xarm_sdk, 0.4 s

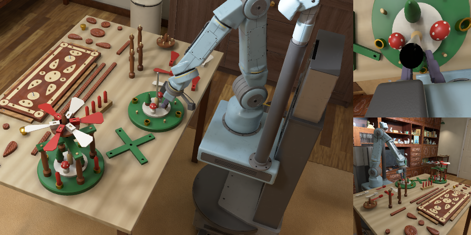R 347 184 72, 34 1 -94, -1 -100 -1, 25. Base. Camera -42 1327 1163, 20 -69 -69, -93 -35 8
arm.set_servo_cartesian([347.1, 183.8, 71.9, -179.4, -20.1, -0.7])
arm.set_gripper_position(298)
base.move(0.0, 0.0, 0.0)

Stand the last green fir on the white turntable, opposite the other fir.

arm.set_servo_cartesian([348.2, 179.7, 67.7, -179.6, -20.1, -0.7])
arm.set_gripper_position(0)
